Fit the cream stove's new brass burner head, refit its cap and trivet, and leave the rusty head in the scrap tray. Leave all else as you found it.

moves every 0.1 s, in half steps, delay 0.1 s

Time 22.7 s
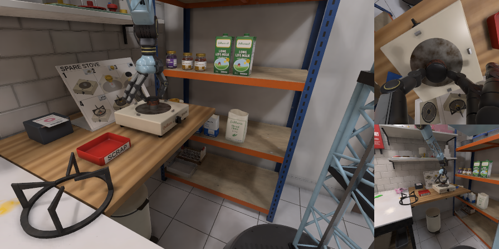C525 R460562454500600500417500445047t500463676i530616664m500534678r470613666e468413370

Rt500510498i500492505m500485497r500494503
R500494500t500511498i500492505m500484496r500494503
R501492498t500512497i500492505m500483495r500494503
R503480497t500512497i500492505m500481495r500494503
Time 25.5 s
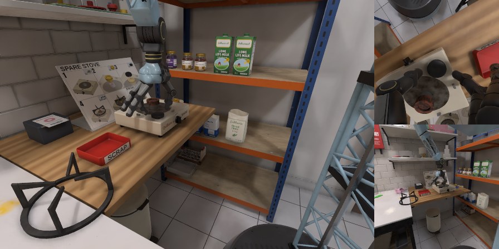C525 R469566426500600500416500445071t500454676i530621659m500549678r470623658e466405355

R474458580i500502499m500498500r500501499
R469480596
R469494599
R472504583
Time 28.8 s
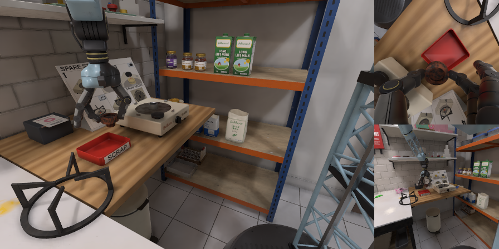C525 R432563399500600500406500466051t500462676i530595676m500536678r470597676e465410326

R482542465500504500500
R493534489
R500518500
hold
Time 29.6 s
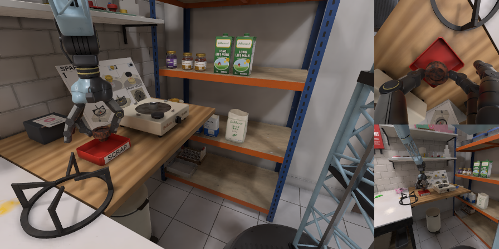C525 R427572390500600500405500469050t500462676i530595676m500536678r470597676e465418321

R500546500
R499546502t500518495m500473492r500499500
R502536501t500506499m500490498
R500522500t500499500m500500501r500501500
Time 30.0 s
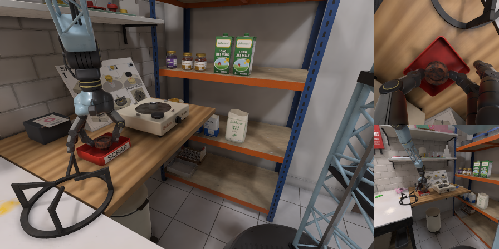C525 R427583390500600500405500469051t500462676i530595676m500536678r470596676e465426323

R500510500m500501500r500501500
Rt500499500
Rt500499500m500500499
Rt500497500m500502500
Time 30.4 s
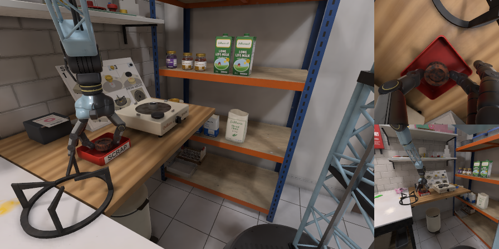C525 R426585390500600500405500469055t500460676i530595676m500539678r470597676e465428324

Rt500494500i500510495m500505500r500509495
Rt500494500i500519489m500505500r500516491
Rt500496500i500520488r500520487
R500492500t500499500i500518488m500501500r500517488
R500474500i500511492r500512491
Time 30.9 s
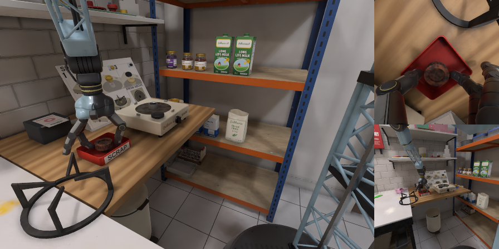C525 R426585390500600500405500469065t500455676i530608669m500543678r470609670e465428324

R503450503i500508494r500507494
R505424509r500504497
R511418527500504500500
R526436557500508497500i500501499
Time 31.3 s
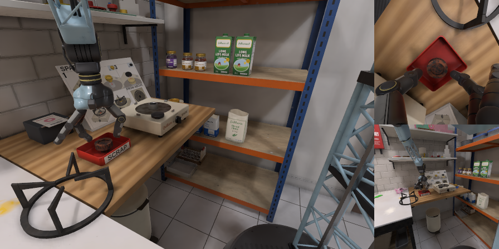C525 R427577390499600500405499469066t500454676i530623658m500543678r470622659e465420322

R540462581500512497500
R544482595498512499500
R545490598500512500500
R546494599500514500500e498500576
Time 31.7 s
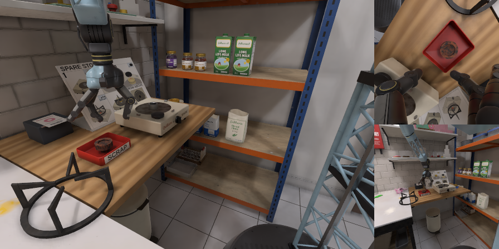C525 R434565406500600500403500476066t500454676i530624657m500543678r470624657e464413331

R546494599500514500500e500502580
R546494599500514500500e502506577
R546492596500512500500e505506573
R546494596500512500500e508508573
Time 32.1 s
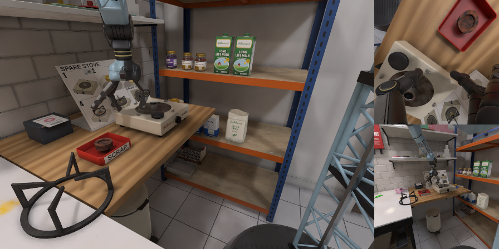C525 R444563428500600500401500486066t500454676i530625657m500543678r470624657e464413348

R545494598500514500500e511508573
R546498599501514498500
R546500599501512498500t500498500m500502500
R545504598500512500500
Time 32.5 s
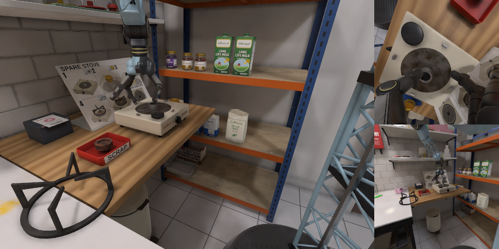C525 R454562449500600500400500496066t500454676i530625657m500543678r470624657e466416364

R545508598502514501500
R546510596502514501500
R546508596500514500500
R546508596500512500500
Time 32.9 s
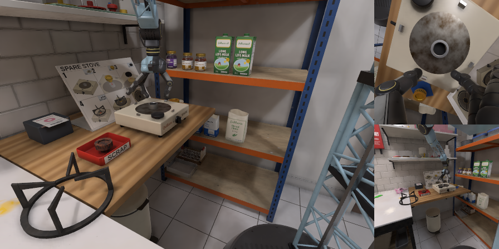C525 R464564471500600500400500506069t500453676i530625657m500545678r470624657e471422381

R546510599502512501500
R545510598502512501500
R544510595502514501500
R542510591502512501500
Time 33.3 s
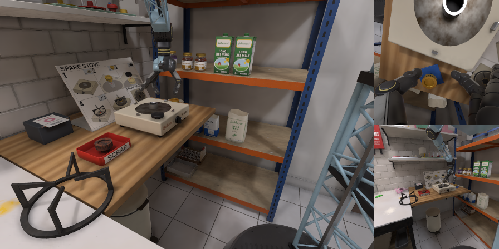C525 R473566492501600500401501516069t500453676i530625657m500545678r470624657e479429398

R537514576502510501500
R522524546502506501500
R508526519
R502516504
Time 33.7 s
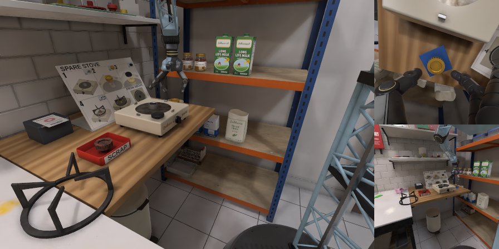C525 R481570508501600499403501523069t500453676i530625657m500545678r470624657e488437411

hold
hold
hold
hold
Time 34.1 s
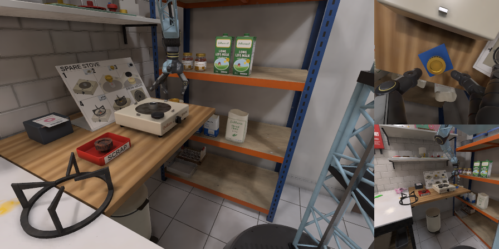C525 R481572509500600500403500523069t500453676i530625657m500545678r470624657e489439412

R498512499
R501528498
R501540498
R501544498t500502500m500498500
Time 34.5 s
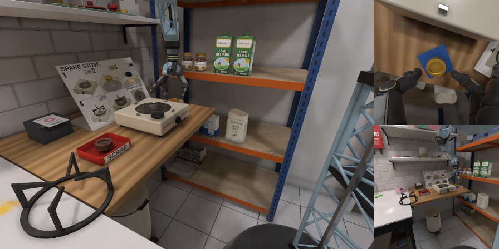C525 R481576509500600500403500523069t500453676i530625657m500545678r470624657e489441412

R500538500t500505500m500495500
R501528498
R500514500t500505500m500495500
Rt500505500m500495500
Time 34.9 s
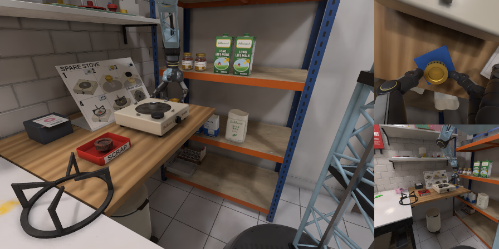C525 R481583508500600500403500523062t500456676i530625657m500541678r470624657e492447414

Rt500505500m500495500
Rt500499500m500495500
Rt500501500m500499500
Rt500509498i500497503m500486497r500497503
Rt500519496i500493506m500474492r500493506
Rt500525494i500493506m500465488r500493506
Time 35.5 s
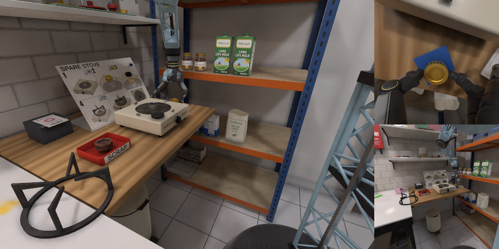C525 R481583508500600500403500523054t500459676i530624657m500536678r470624658e492448414

R500496500i500492506r500492506
R500482500t500524493i500492506m500465488r500492506
R498462499i500492506r500492506e490464497
R496444492500498500500i500492505r500492505
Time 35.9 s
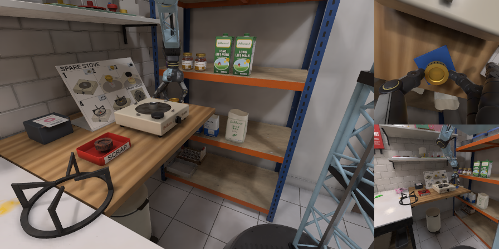C525 R481583508500600500403500523051t500461676i530616664m500535678r470616664e492447414

R492436481500492500500i500492505r500492505
R484444456500482500500i500493504r500493504
R474452433498472499500i500493504r500493504
R469456421498466499500
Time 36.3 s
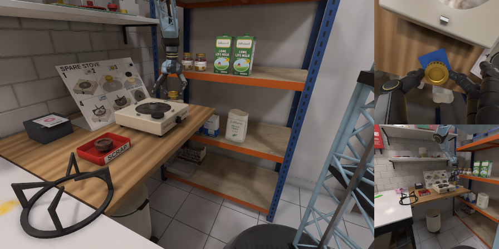C525 R480571506500600501402499519051t500462675i530606671m500535678r470606671e485434408

R467458420498466499500i500495502r500496502
R469462421498466499500
R470468419498466499500i500496501r500497501
R469476418498466499500i500496502r500497501
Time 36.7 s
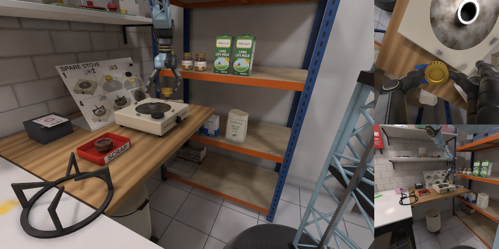C525 R473562487499600500400499491051t500462675i530598675m500536678r470599675e476422394

R467482420500466497500
R469486421500466497500r500497501
R469486421498466499500
R471486425498468499500e486466450
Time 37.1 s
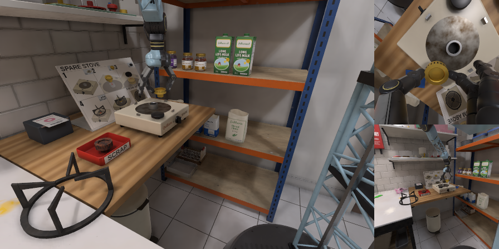C525 R466557469500600501406500465051t500462675i530595676m500536678r470596676e471414380

R474490433500470500500
R482504455500480500500
R490518477498490499500
R498514493
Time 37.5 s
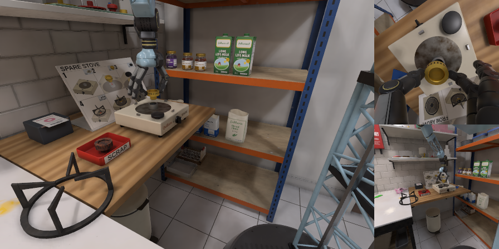C525 R460556455500600501416500446051t500462675i530594677m500536678r470594676e468408370

hold
R500498500
hold
R500500500
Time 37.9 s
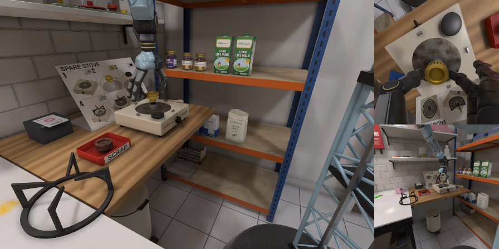C525 R460558454500600500416500445051t500462675i530594677m500536678r470594676e468409370

hold
R501504498
R500514500
R500522500
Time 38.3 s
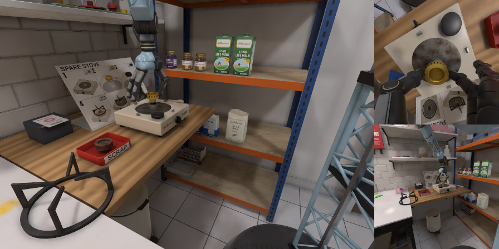C525 R460558454500600500416500445051t500462675i530594677m500536678r470594676e468410370

R500524500
R500520500
R500520500
R498516499
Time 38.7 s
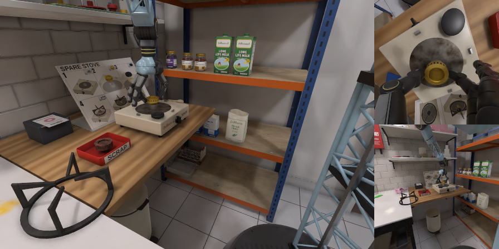C525 R460564454500600500416500445051t500462675i530594677m500535678r470594676e468414371

hold
hold
Rt500512497m500481495
R500500500t500501500m500499500
Rt500499500m500501500
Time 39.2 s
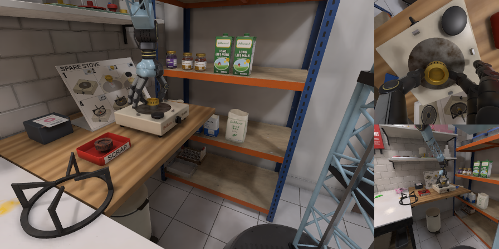C525 R460566454500600500416500445052t500460675i530594677m500536678r470594676e468415372

hold
Rt500499500
R498496499m500501500
R498482499t500496500i500502499m500505500r500502499
R500468497t500498500i500510495m500503500r500510495
R508458481t500495500i500516492m500504500r500515492
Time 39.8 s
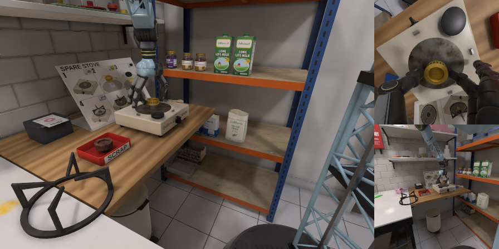C525 R460565454500600500416500445056t500458676i530594677m500538678r470594676e468414371

R517460457t500498500i500518489r500517490
R523478434i500515490r500515490
R525498418500500500500i500511491r500513491
R529506416i500510492r500510493
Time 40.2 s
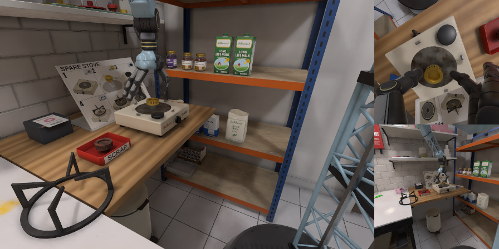C525 R463557445500600500416500445064t500455676i530614666m500542678r470613666e467405365

R526506420r500507494
R523506436i500504496
R515504456r500502498
R508502478i500501499r500503497
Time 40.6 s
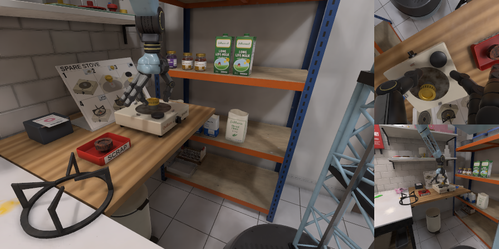C525 R469558429500600501416500445064t500455676i530623658m500543678r470621660e466399355

R505502491r500503497
Rr500505496
R500500500r500503497
hold
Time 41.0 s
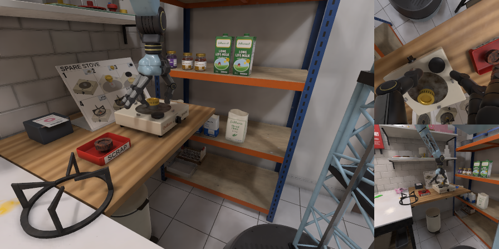C525 R470559426500600500416500445064t500455676i530625657m500543678r470621661e466398354

Rr500505496
R500500500r500505496
hold
hold
R500514500
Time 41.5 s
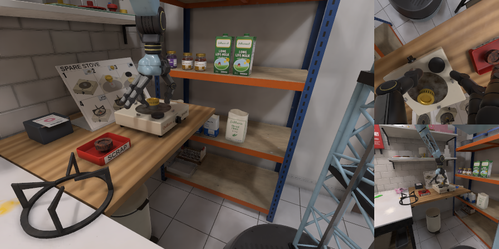C525 R470559426500600500416500445064t500455676i530625657m500543678r470623658e466398354

R500530500
R500542500
R497544500t500502500m500499500
R500538500t500505500m500495500
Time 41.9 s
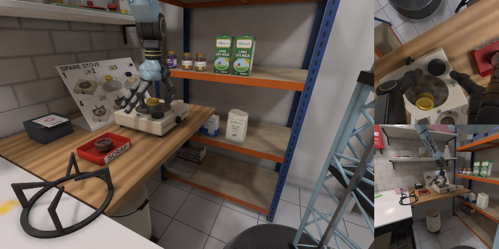C525 R470563426500600500416500445064t500455676i530625657m500543678r470624657e466403355

R500528500
R501516498t500505500m500495500
Rt500505500m500495500
Rt500505500m500495500
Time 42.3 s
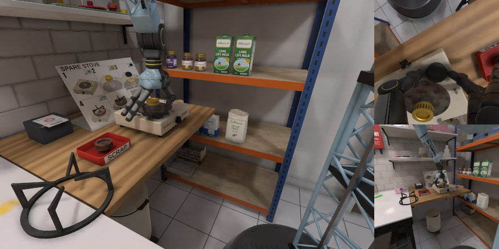C525 R469571425500600500416500445056t500459676i530625657m500538678r470624657e465408357

Rt500505500m500496500
R499500502t500501500m500500501
Rt500504499i500498502m500493499r500499501
Rt500508498i500493506m500486496r500495504
Rt500511497i500493506m500481495r500492507
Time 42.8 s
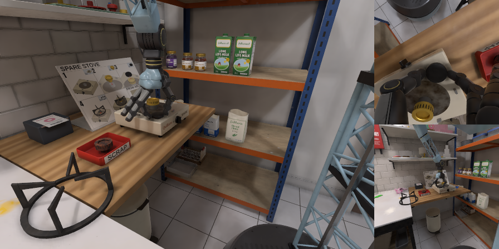C525 R469571426500600500416500445048t500463676i530624658m500534678r470624658e465408357

Ri500492506m500483495r500493506
R500496500t500512497i500492506m500482495r500492506
R500490500i500492506r500491506
R500472500i500492505r500493505
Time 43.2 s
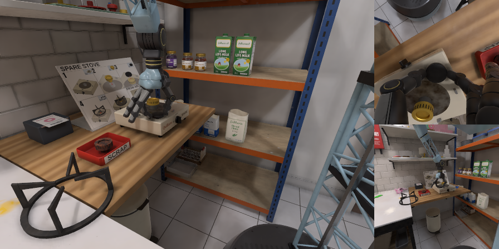C525 R469570426500600500416500445046t500464675i530614666m500533678r470614666e465408357

R499454504i500492505r500492505
R494442521i500492505r500492505
R486444543i500492505r500495503
R479464568r500496502
